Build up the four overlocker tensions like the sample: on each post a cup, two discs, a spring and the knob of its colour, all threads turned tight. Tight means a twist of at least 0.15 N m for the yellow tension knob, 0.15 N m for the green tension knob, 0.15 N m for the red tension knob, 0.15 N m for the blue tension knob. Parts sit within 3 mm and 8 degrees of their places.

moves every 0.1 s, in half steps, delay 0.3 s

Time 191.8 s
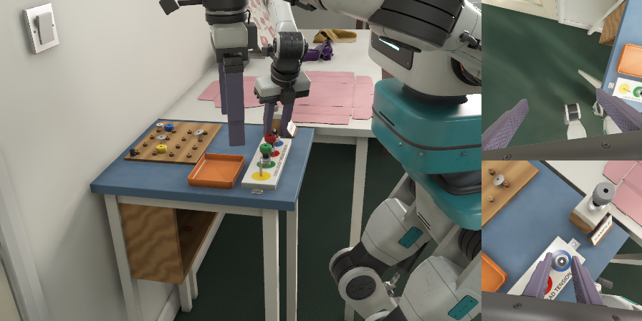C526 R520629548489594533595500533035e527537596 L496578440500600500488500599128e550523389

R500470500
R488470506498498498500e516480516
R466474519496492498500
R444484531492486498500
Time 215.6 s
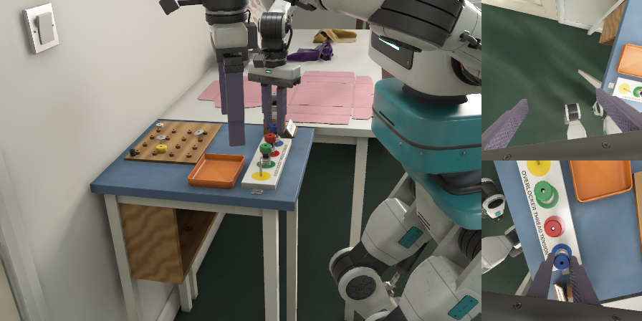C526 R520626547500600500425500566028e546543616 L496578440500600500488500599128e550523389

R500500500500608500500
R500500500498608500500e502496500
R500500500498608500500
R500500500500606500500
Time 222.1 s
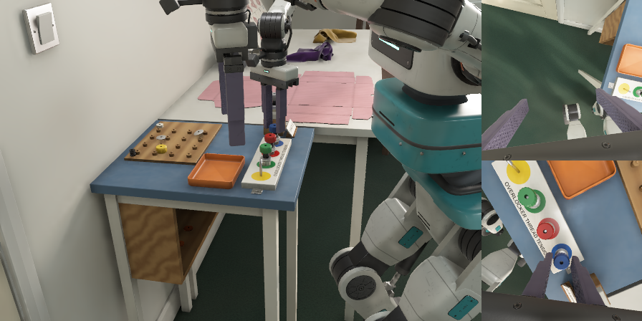C526 R520626548500600500427500568035e546544617 L496578440500600500488500599128e550523389

R500500500500500500486
hold
hold
hold
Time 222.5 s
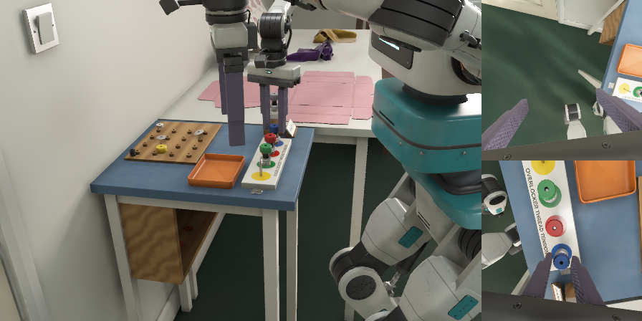C526 R520626548500600500416500555035e546543616 L496578440500600500488500599128e550523389

hold
hold
R500500500500500500492
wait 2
R500500500500546500500
R500500500500592500500
R500500500500606500500e502498502
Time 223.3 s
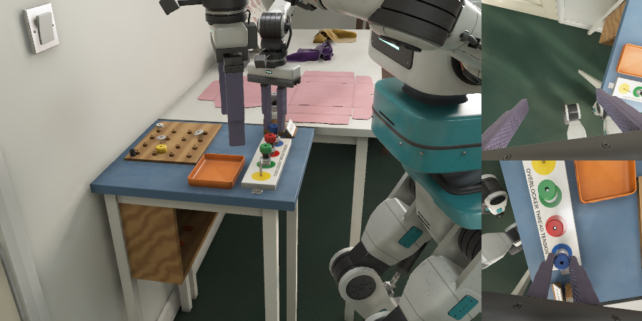C526 R520626548500600500416500555028e546543616 L496578440500600500488500599128e550523389

R500500500500606500500
R500500500502608500500
R500500500502608500500e498494500
R500500500500608500500
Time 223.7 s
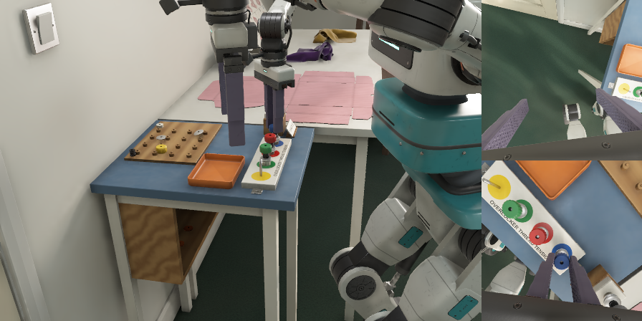C526 R520626548500600500466500594028e546543617 L496578440500600500488500599128e550523389

R500500500500608500500
R500500500500606500500
R500500500500606500500e498494496
R500500500500608500500
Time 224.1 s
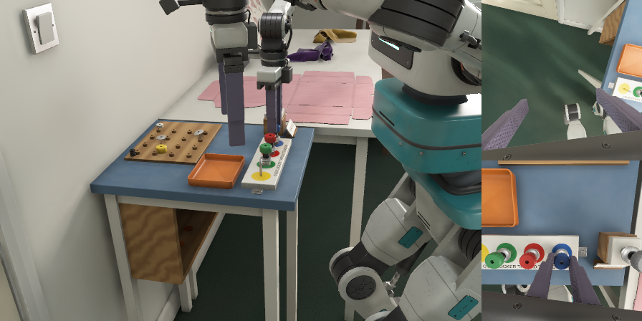C526 R520626548500600500546500589028e546543617 L496578440500600500488500599128e550523389

R500500500500608500500
R500500500500608500500
R500500500500608500500e500498500
R500500500500608500500
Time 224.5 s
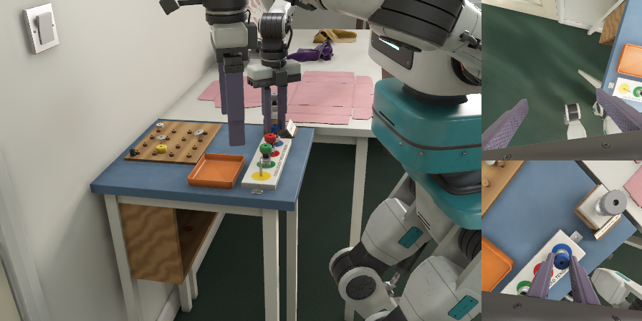C526 R520626548500600500596500527028e546543616 L496578440500600500488500599128e550523389

R498500500500608500500
R498500500498608500500e500498498
R498500500498608500500
R498500500500608500500
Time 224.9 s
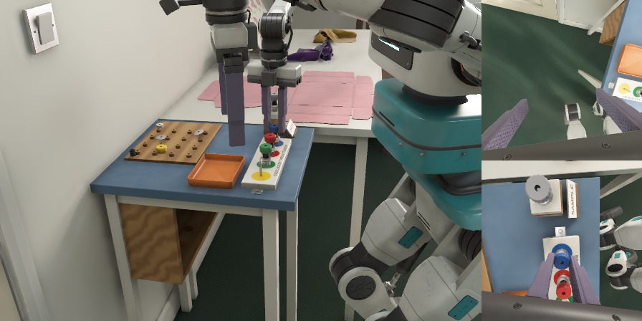C526 R520626548500600500585500447028e546543616 L496578440500600500488500599128e550523389

R498500500500608500500
R498500500500608500500e500498500
R498500500500608500500
R498500500500608500500
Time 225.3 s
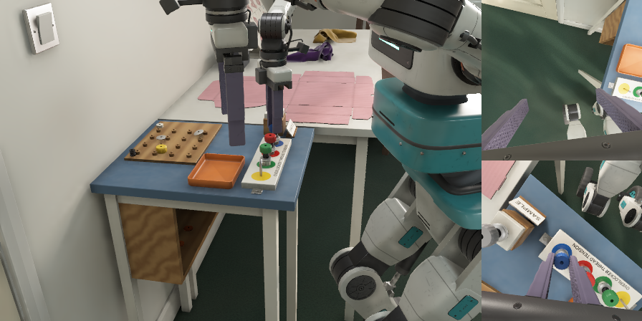C526 R520626548500600500519500402028e546543616 L496578440500600500488500599128e550523389

R498500500500608500500e500498500
R498500500500606500500
R498500500500606500500
R498500500500608500500e502496502
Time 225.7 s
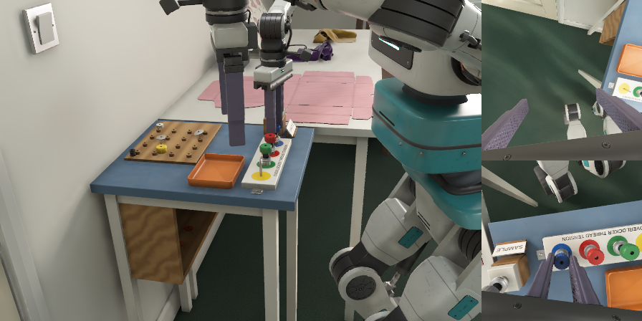C526 R520626548500600500441500420028e546543616 L496578440500600500488500599128e550523389

R498500500500600500500
R498500500500562500500
R498500500500522500500
hold
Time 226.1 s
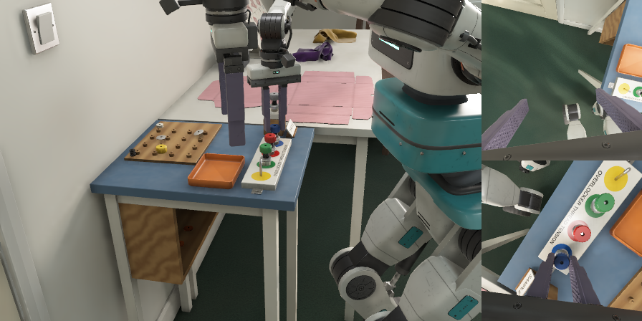C526 R520626548500600500401500488028e546543616 L496578440500600500488500599128e550523389

hold
R500500500500500500510
R500500500500500500507
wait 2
R500500500500492500500
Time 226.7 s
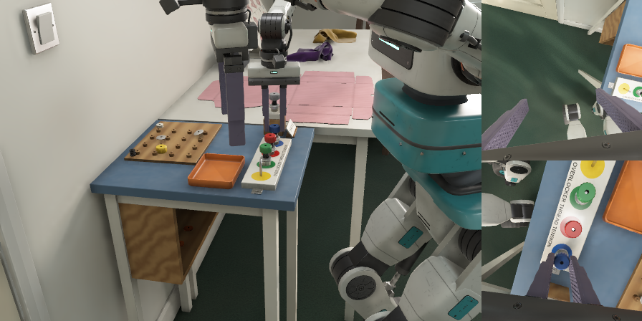C526 R520626548500600500400500507028e546543616 L496578440500600500488500599128e550523389

R500500500500456500500
R500500500500416500500e500498500
R500500502500400500500
R500500500500398500500
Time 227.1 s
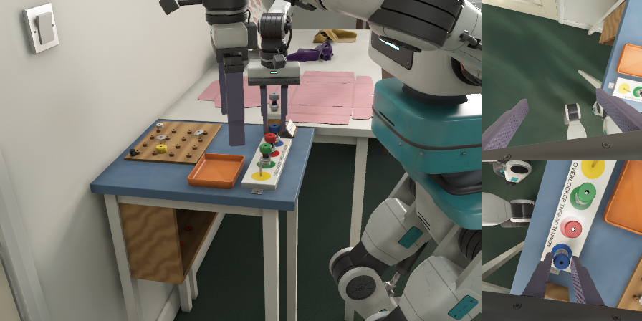C526 R520626548500600500400500504035e546543616 L496578440500600500488500599128e550523389

R500500500500398500500e500498500
R500500500500398500500
R500500500500398502500
R500500500500398500500e498498498
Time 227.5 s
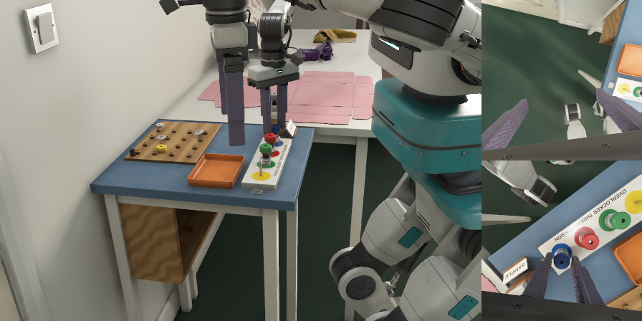C526 R520626548500600500421500439035e546543616 L496578440500600500488500599128e550523389

R500500500500398500500
R500500500500396500500
R500500500500396500500e500498500
R500500500500398500500
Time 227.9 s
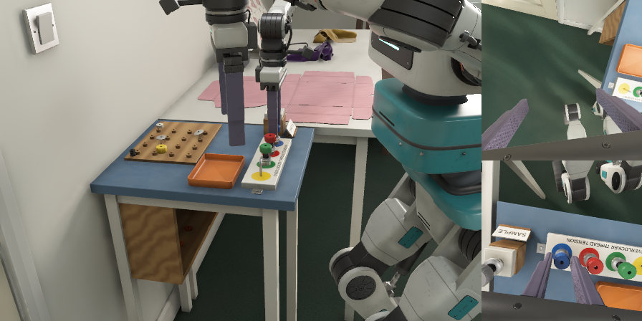C526 R520626548500600500487500401035e546543616 L496578440500600500488500599128e550523389

R500500500500398500500
R500500500500398500500
R500500500500398500500e502494502
R500500500500404500500
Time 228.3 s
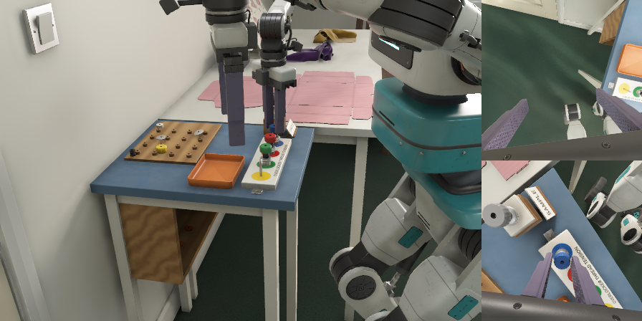C526 R520626548500600500569500427035e546543616 L496578440500600500488500599128e550523389

R500500500500442500500
R500500500500480500500
R500500500
R500500500500500500486
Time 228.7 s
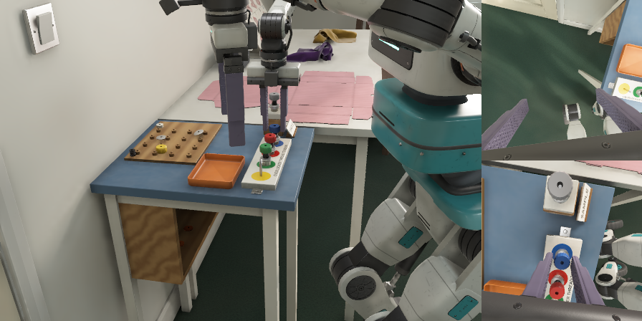C526 R520626548500600500599500485035e546542616 L496578440500600500488500599128e550523389

hold
hold
hold
hold
hold
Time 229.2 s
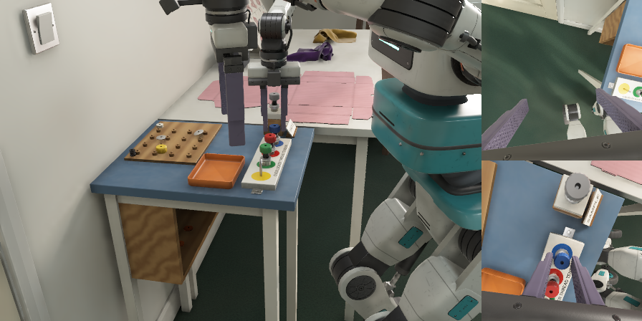C526 R520626548500600500600500495035e546543616 L496578440500600500488500599128e550523389

hold
R500500500500500500492
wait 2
R498500500500546500500
R498500500500592500500
R498500500500606500500e500496500
R498500500500606500500
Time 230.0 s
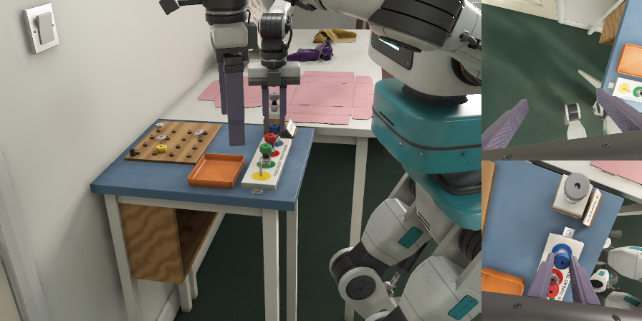C526 R520626548500600500600500494028e546543616 L496578440500600500488500599128e550523389

R498500500500608500500
R498500500500608500500
R498500500500606500500e500496500
R498500500500606500500
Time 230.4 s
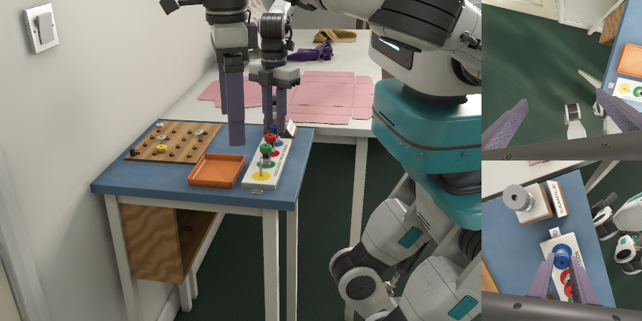C526 R520626548500600500561500421028e546543616 L496578440500600500488500599128e550523389

R498500500500608500500
R498500500500608500500e500498500
R498500500500608500500
R498500500500608500500
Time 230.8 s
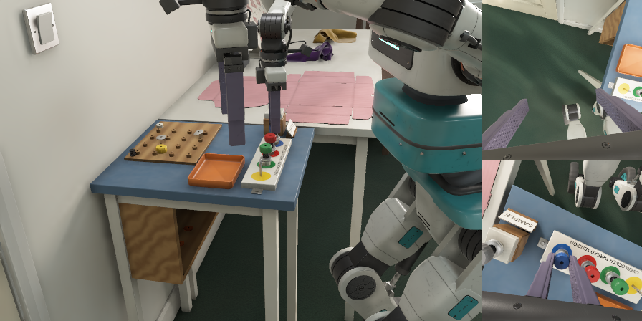C526 R520626548500600500495500400028e546543616 L496578440500600500488500599128e550523389

R498500500500606500500e500500500
R498500500500598500500
R498500500500562500500
hold
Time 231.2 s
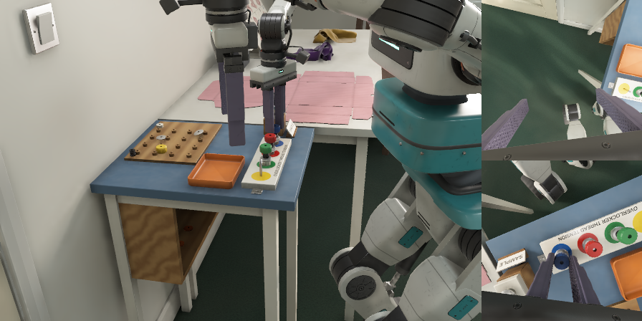C526 R520626548500600500423500436028e546543616 L496578440500600500488500599128e550523389

hold
R500500500500504500500
hold
hold
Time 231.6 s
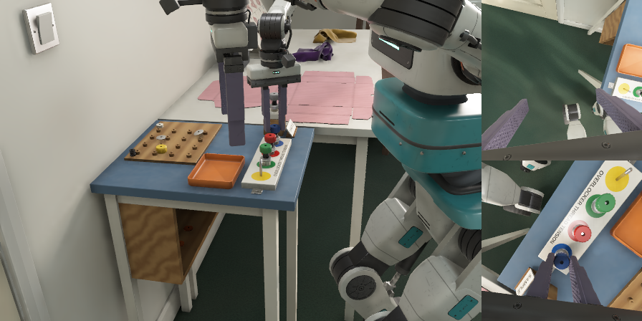C526 R520626548500600500403500477028e546543616 L496578440500600500488500599128e550523389

R498500500500502500510
R498500500500502500507
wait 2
R500500500
hold
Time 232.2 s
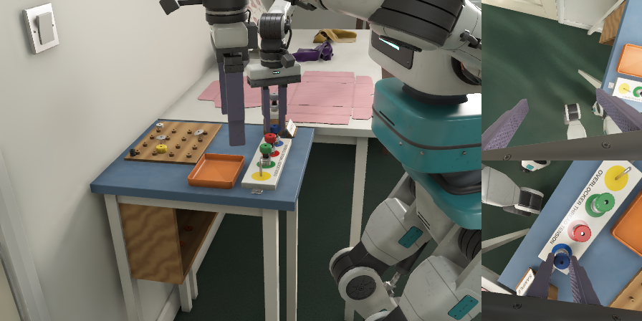C526 R520626548500600500402500478028e546543616 L496578440500600500488500599128e550523389

R502498500
R500486500
R496472502500498500491
R478470514504492502500
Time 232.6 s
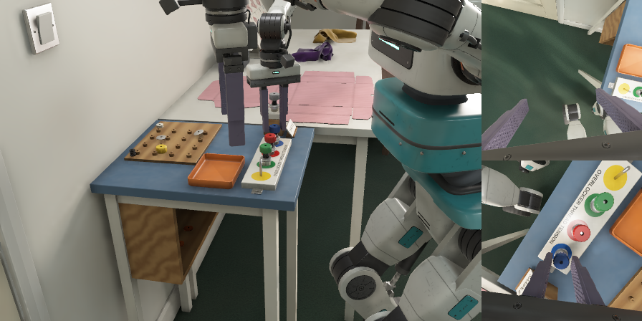C526 R520626548500600500402500479035e546543616 L496578440500600500488500599128e550523389

R452470527508488504500e498480494
R433482539512482504500
R419498547514478504500
R415506551514478504500
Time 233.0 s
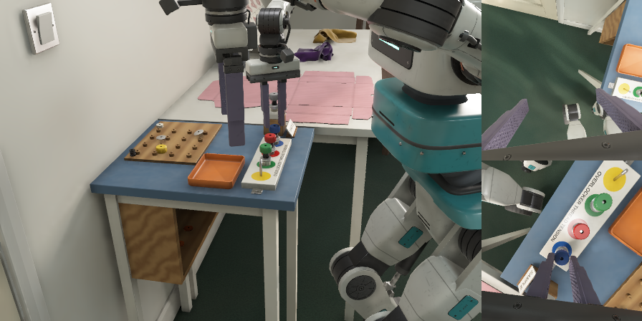C526 R518622549500600501403500476026e547542617 L496578440500600500488500599128e550523389

R413508551512478506500
R411508549512478508500
R409508547512478508500
R407506546512476510500e480492480
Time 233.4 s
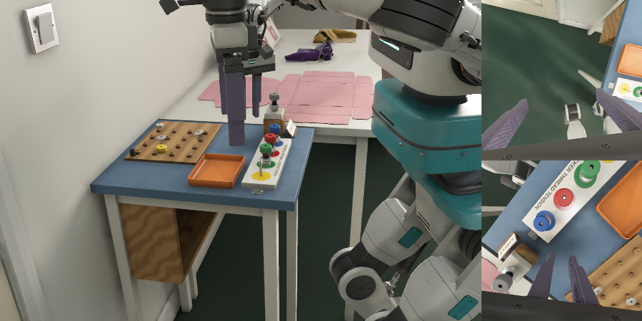C526 R501620559497599510407501462026e544540614 L496578440500600500488500599128e550523389

R407506544512476510500e478494478
R407504544512478510500
R407506544512478510500
R407506544512476512500
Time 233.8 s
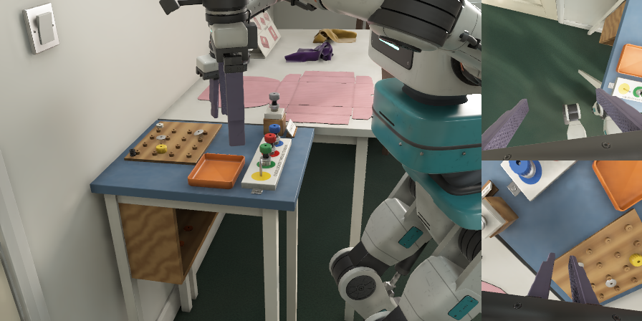C526 R478622571488598518417500445026e538540609 L496578440500600500488500599128e550523389

R407506542510476512500
R407506540508478512500
R409510539508478514500
R421518535510478514500
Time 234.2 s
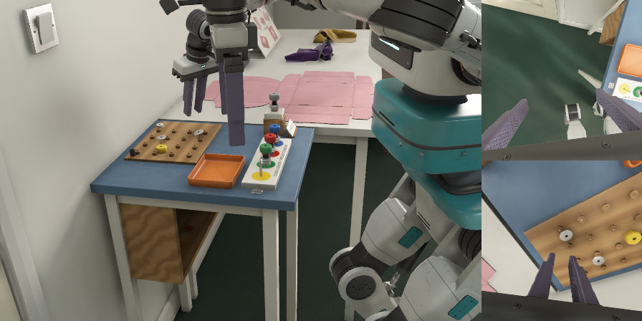C526 R461623579480595524426501433026e534541605 L496578440500600500488500599128e550523389

R434524527508478514500
R456528517506480512500e496512496
R478526508506484510500
R490516502504490506500
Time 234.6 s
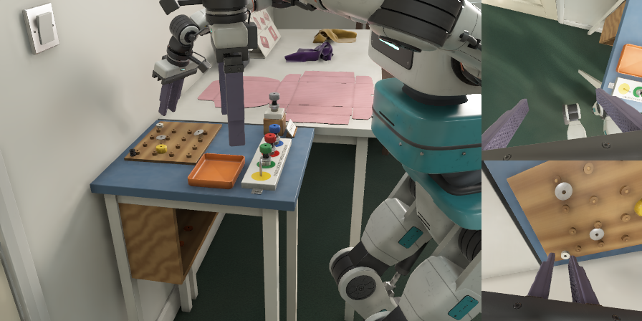C526 R441626588468591526438501421026e529545600 L496578440500600500488500599128e550523389

hold
hold
hold
R500508500
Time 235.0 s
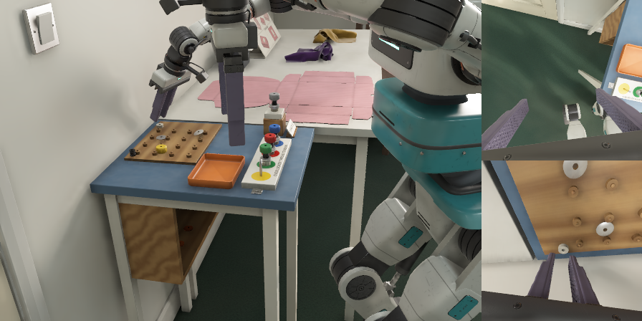C526 R435631590460588525448501414026e528547600 L496578440500600500488500599128e550523389

R498518500
R498522498
R498518498
R500514500
R500510500
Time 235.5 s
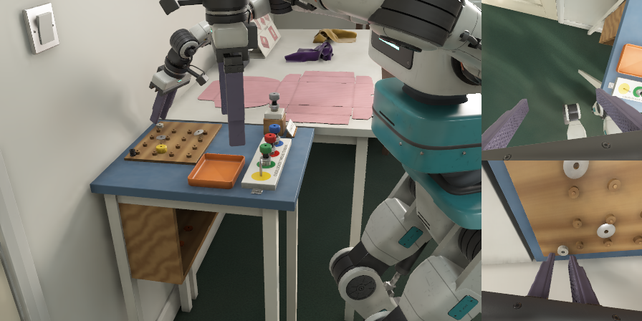C526 R435633590459588525448500414026e528549599 L496578440500600500488500599128e550523389

hold
hold
R500500500500500502488
hold
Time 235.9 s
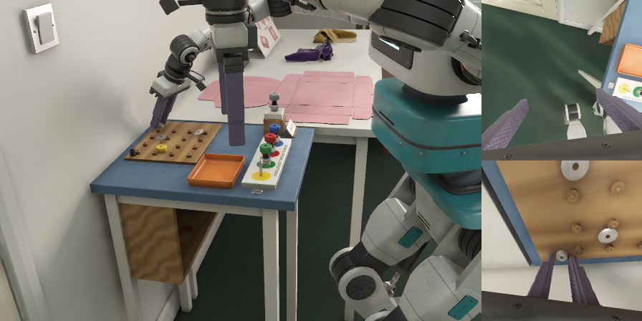C526 R435636590459588525448500414026e528550599 L496578440500600500488500599128e550523389

hold
hold
hold
hold
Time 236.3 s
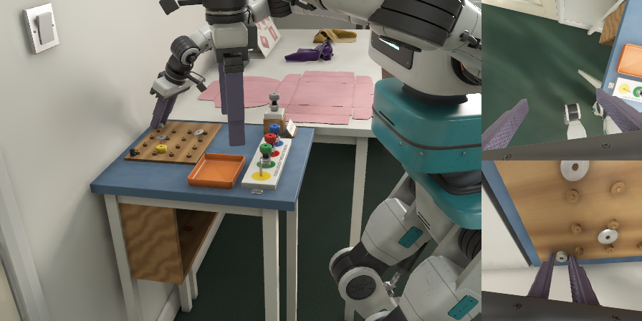C526 R435636590459588525448500414026e528550599 L496578440500600500488500599128e550523389

hold
R500500500500500500494
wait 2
R500482500
R504466498
R516456482500498498500
R529456464
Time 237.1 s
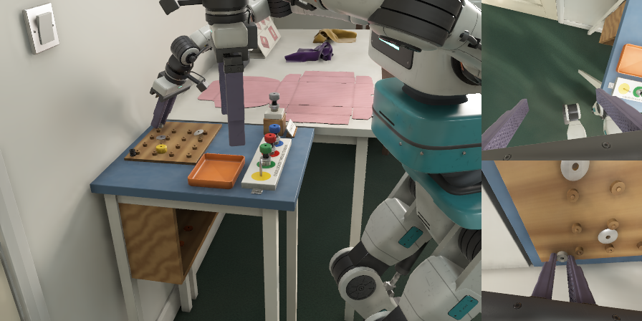C526 R435636590459588525448500414019e528550599 L496578440500600500488500599128e550523389

R547464443500498500500
R563476427500496500500
R567486419e508476504
R569492417500498498500
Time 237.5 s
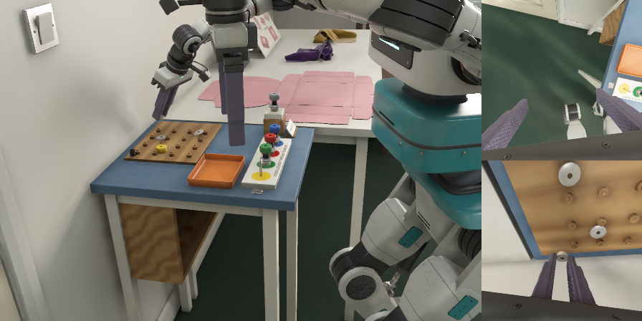C526 R438627586459588525449500414019e530545601 L496578440500600500488500599128e550523389

R569494417500496498500
R569494417
R569494415498496498500
R569494415e482484470
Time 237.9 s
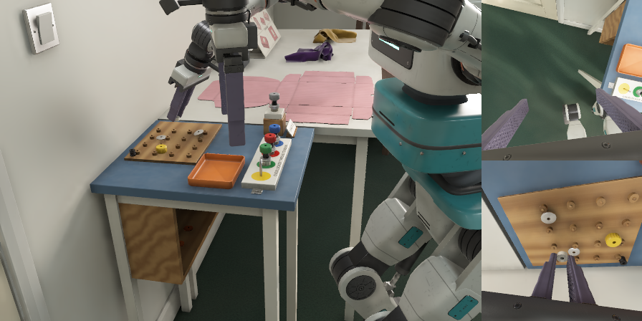C526 R452623569458587524451500413019e532541603 L496578440500600500488500599128e550523389

R569494417500498498500e477480462
R569492419500496498500e475484456
R569492419
R569494417500496500500
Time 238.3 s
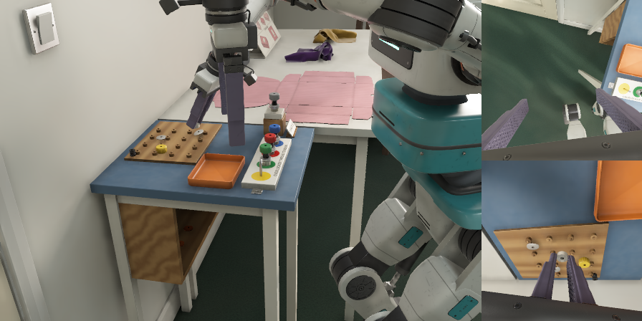C526 R468622550457588522454499411019e529538599 L496578440500600500488500599128e550523389

R569494417
R569494417500496498500
R569494417e475488418
R567496419500496500500e479488412
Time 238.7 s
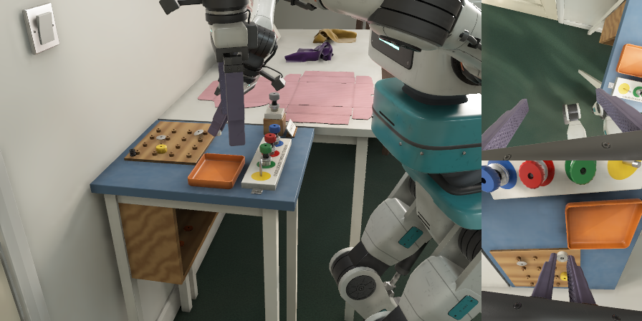C526 R483620532456588521456500410019e523535588 L496578440500600500488500599128e550523389

R559500427
R551508439500498498500
R535514457498496498500
R522518474
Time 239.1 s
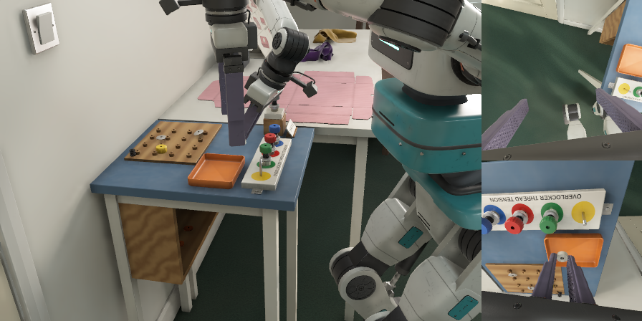C526 R499618514456587520458500409019e518533570 L496578440500600500488500599128e550523389

R510514488
R502504496500500500500
hold
hold
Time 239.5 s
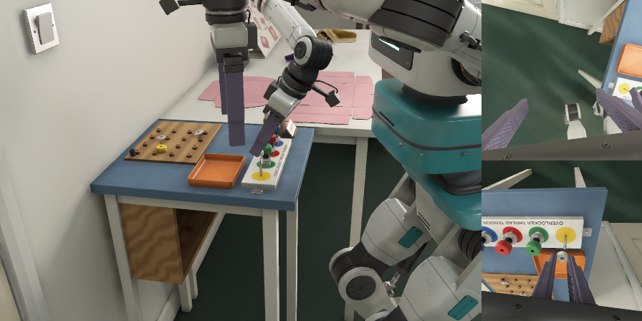C526 R507621503456588519460500408019e515536557 L496578440500600500488500599128e550523389

R500504500
R500508498
R500510498
R500512500
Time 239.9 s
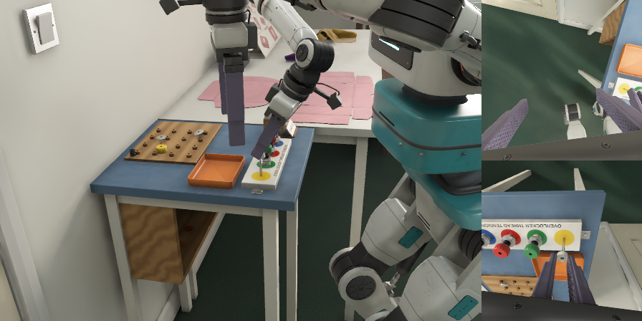C526 R507622503456588519460500408019e515536557 L496578440500600500488500599128e550523389

R500520500
R500530500
R500536500
R500544500
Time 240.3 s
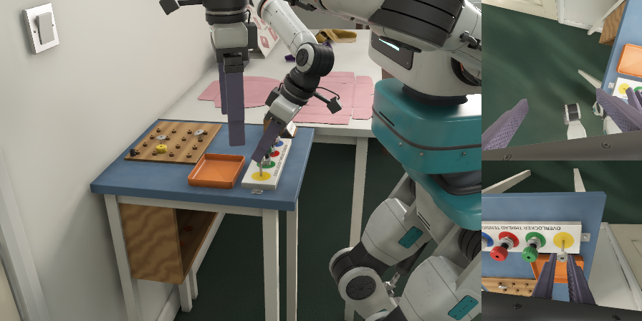C526 R507624503456588519460500408019e515537557 L496578440500600500488500599128e550523389

R498536500
R500520500
R500510500
hold
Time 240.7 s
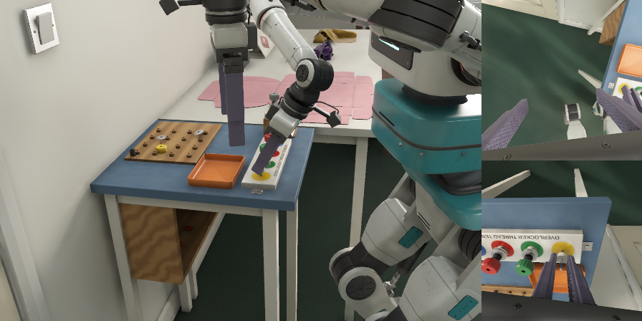C526 R507632503456588519460500408019e514542555 L496578440500600500488500599128e550523389

hold
hold
R500498500500500500515
hold
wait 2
